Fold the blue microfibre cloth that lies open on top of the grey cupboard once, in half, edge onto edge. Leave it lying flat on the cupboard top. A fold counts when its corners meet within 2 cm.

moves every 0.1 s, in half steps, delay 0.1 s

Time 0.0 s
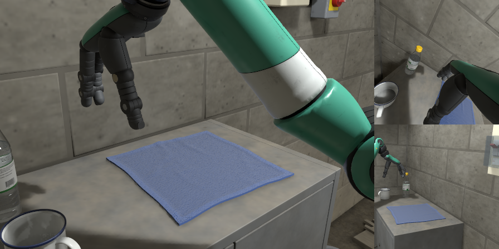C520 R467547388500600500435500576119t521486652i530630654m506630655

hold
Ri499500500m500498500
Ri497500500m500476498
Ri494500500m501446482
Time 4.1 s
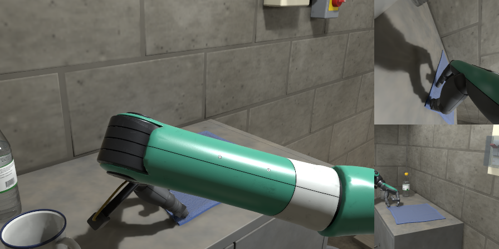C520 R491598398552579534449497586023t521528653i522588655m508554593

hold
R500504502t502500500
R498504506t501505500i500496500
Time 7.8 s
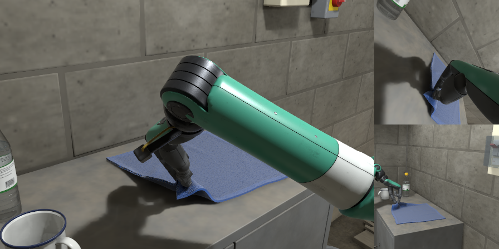C520 R497588406527593524446494584000t520550653i524571655m509555580

R537466520487496523500
R535468522487498525500
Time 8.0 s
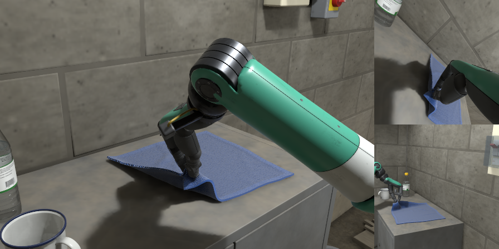C520 R500584408518596520445493583000t520550653i524571655m509556579

R537468522487498525500
R537468522487496525500
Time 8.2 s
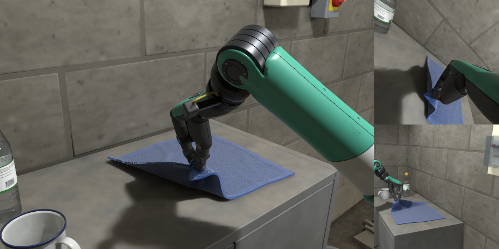C520 R504580411508598515445492583000t520550653i524571655m509556578

R539470522487496525500
R541472524487496525500
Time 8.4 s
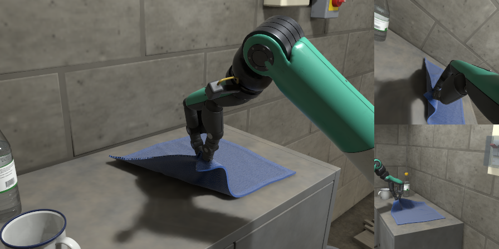C520 R508576413498599511444490582000t520550653i524571655m509556578

R541474524487496525500
R541478524487496525500
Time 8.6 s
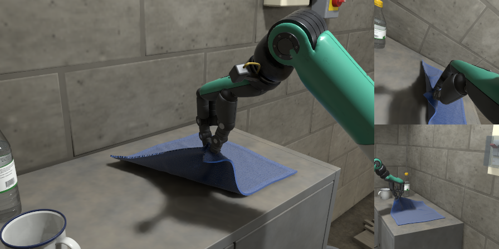C520 R512573415488599506444489582000t520550653i524571655m509556578

R541484524487496523500
R535490520489496519500
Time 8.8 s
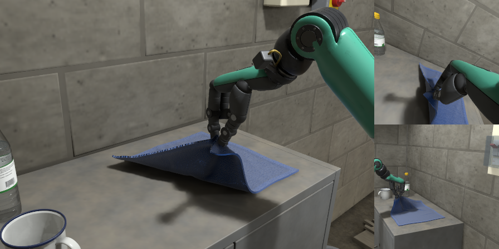C520 R516571417478598500444487582000t520551653i524571655m509556578

R517496511495498510500
hold
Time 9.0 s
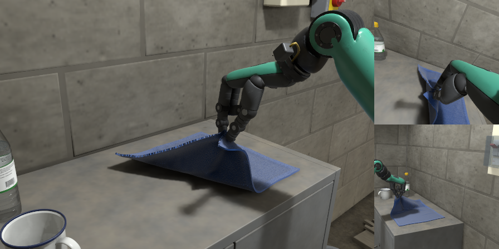C520 R520569420471596496443486581000t520551653i524571655m509556578

R500500500
hold
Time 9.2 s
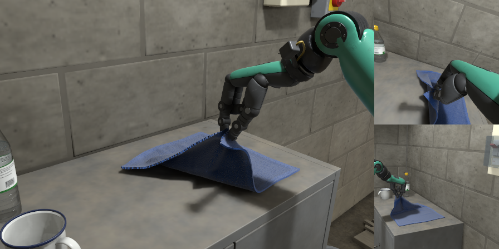C520 R520569420470595495443486581000t520551653i524571655m509556578

R500500500
hold
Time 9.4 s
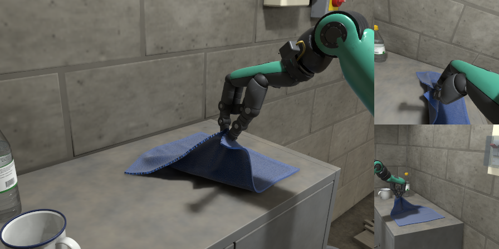C520 R520569420470595495443486581000t520551653i524571655m509556578

hold
hold
R521504513494496508500
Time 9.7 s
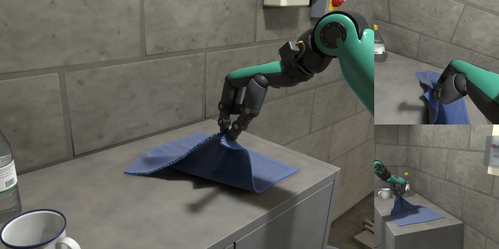C520 R520569420470595495443486581000t520551653i524571655m509556578

R542510528491494517500
R550516533489492521500
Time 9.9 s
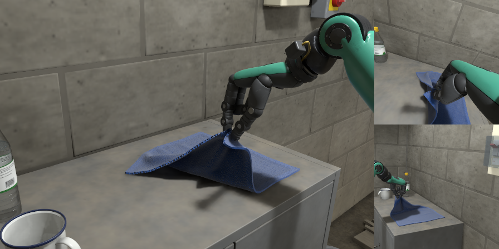C520 R523570422466594492442486580000t520551653i524571655m509556578

R548520531487492521500
R548524531487492521500
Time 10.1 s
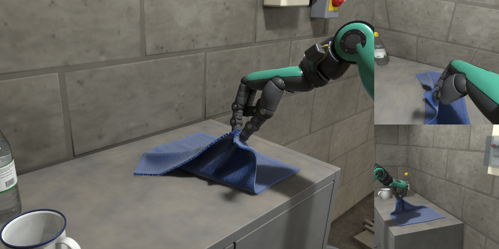C520 R528572425459590487441485579000t520551653i524571655m509556578

R548528531487492521500
R546530531487492521500
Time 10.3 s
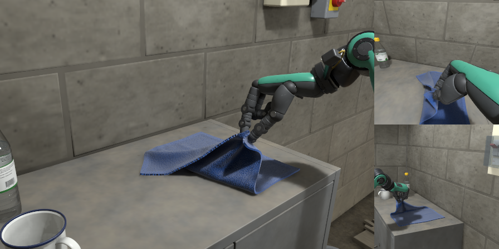C520 R533574428452586481440484578000t520551653i524571655m509556578

R544532530489492521500
R542536526489492521500
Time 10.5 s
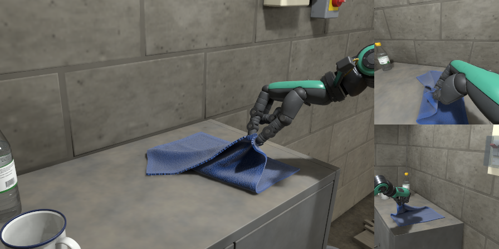C520 R538577432446581475439483577000t520551653i524571655m509556578

R540538526487492519500
R540542526487492519500
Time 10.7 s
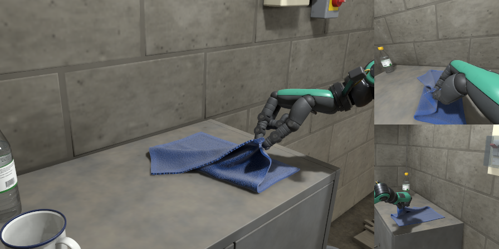C520 R543581434441575470438481576000t520551653i524571655m509556578

R537544524487492521500
R535544522489492519500
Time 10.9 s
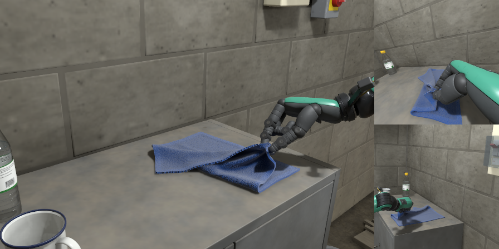C520 R547586437436568464437480575000t520551653i524571655m509556578

R531540520489492517500
R525532515491494515500
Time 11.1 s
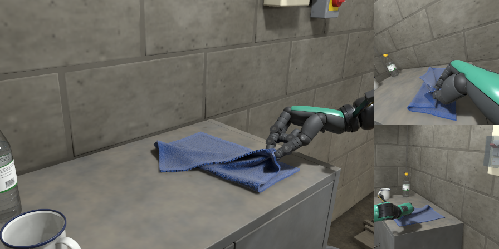C520 R550590439433562460436478574000t520551653i524571655m509556578

R517524511493496510500
R508512506
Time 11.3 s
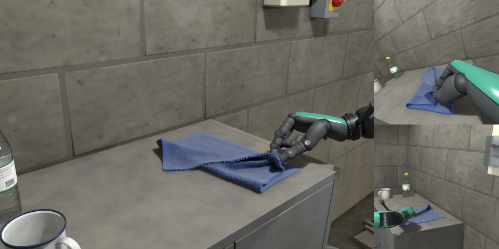C520 R553593440430556456436477573000t520551653i524571655m509556578

R502504502500498500500
hold
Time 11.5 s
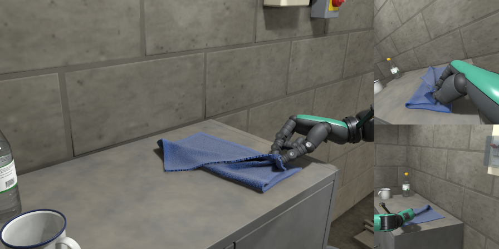C520 R553594441430555455435477573000t521551653i524571655m509556578

R500500500500500500500
Rt503524491
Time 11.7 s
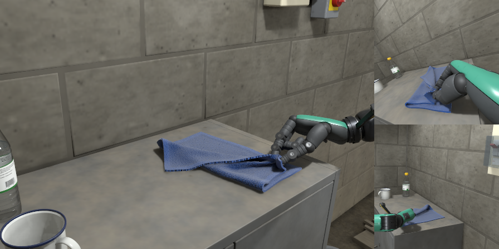C520 R553594441430555455435477573000t521551653i524571655m509556578

R502498500t503513495i503484494m500500502
R504498502t501493499i499504499m500498508
R504496504t501481500i497518500m500496510
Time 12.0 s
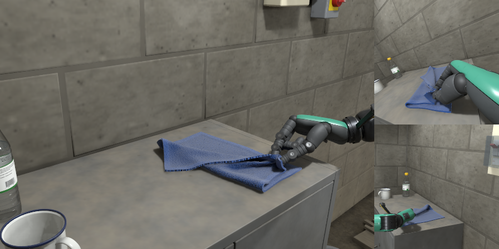C520 R554594441430555455435477573000t521551653i524571656m509556579

R506492506t501477500i497517499m500499510
R515482509t500481500i498515499
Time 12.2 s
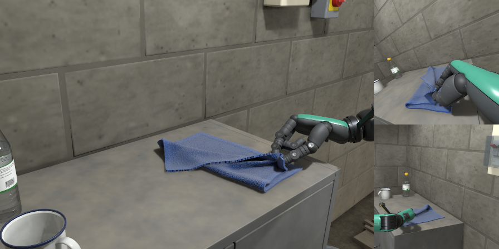C520 R554594441430555455435477573000t521545653i524576655m509554585

R521472515502500500500t500491500i500504499m500502504
R515458515508498496500t500498500i500501500m500500503
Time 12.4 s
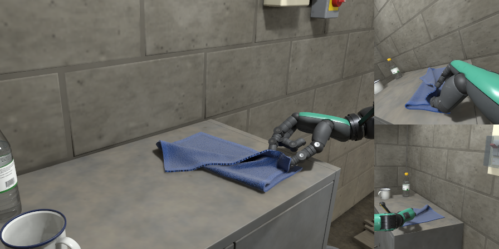C520 R556592442430555455435477573021t521529653i522588654m509554590

R501450512516494491500
R482454507523490489500t500501500
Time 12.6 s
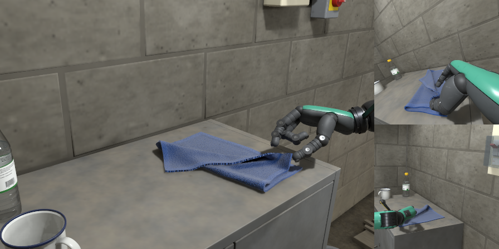C520 R558588444431557456435476572025t521527653i522589654m509555592

R468462502527488486500
R460468498529488486500
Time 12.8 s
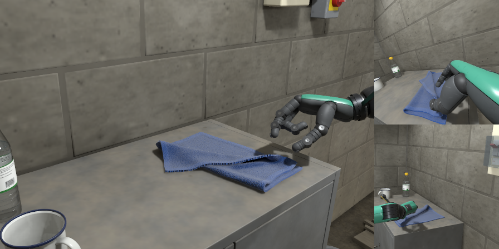C520 R556583445435564459431473567024t521527653i522589654m509554593

R456474496529490486500
R454478495531490486500
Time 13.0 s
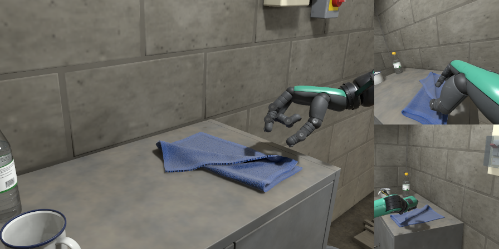C520 R552580445441572464426470560024t521527653i522589654m509554593

R454482493531488486500
R452486493529488488500
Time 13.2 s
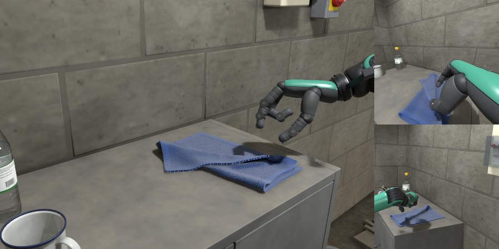C520 R547578445446579471422467554024t521528653i522589654m509554593

R452488493529490488500
R452490493529490486500
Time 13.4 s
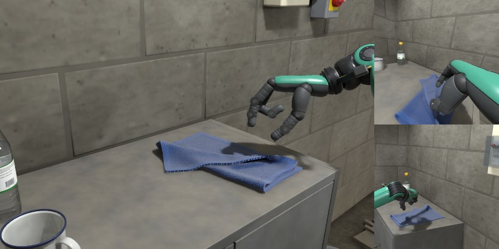C520 R542576444452585478418465546024t521528653i522589654m509554593

R452492493531490486500
R450494493531488486500
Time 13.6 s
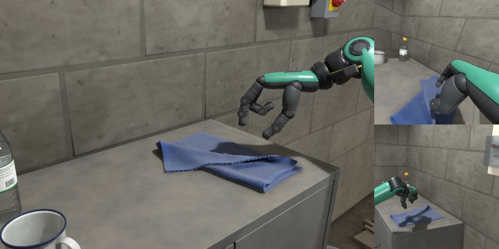C520 R537576444457589486415465539024t521528653i522589654m509554593

R451496491529488486500
R452498493529490486500
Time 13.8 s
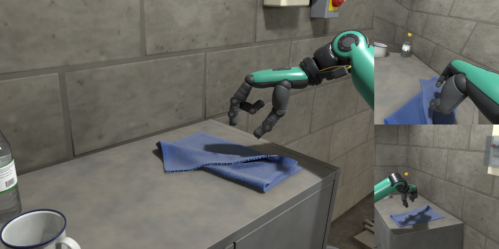C520 R531575443463593495411466530024t521528653i522589654m509554593

R452500493529490486500
R449502491529488486500
